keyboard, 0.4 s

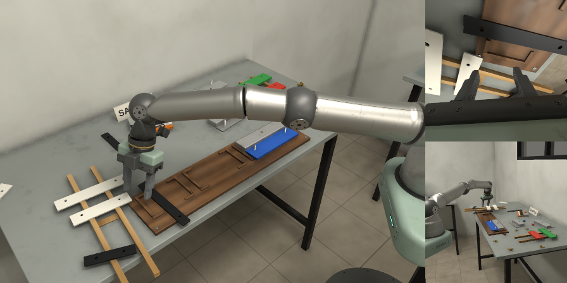R -198 699 702, -15 95 -28, 88 1 -47, 56. Camera 768, 0 61 79, 100 0 0

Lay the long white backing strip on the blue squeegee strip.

> a50 r6 w71 k13 e21 j10
